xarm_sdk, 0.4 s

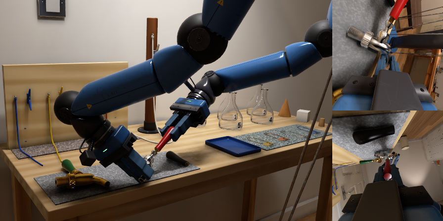R 396 247 92, -22 83 -51, -97 -22 6, 23. L 326 369 30, -37 -62 -70, -76 -23 61, 16. Camera -335 782 357, 80 -57 -22, -57 -82 3
right.set_servo_cartesian([395.6, 247.2, 92.3, 173.8, 58.9, -82.7])
right.set_gripper_position(211)
left.set_servo_cartesian([325.5, 369.0, 30.0, 138.9, -22.6, -54.7])
left.set_gripper_position(146)

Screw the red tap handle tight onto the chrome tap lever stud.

right.set_servo_cartesian([393.0, 248.3, 90.6, 127.3, 31.9, -143.1])
right.set_gripper_position(11)
left.set_servo_cartesian([325.9, 368.4, 30.8, 138.8, -22.8, -54.8])
left.set_gripper_position(3)
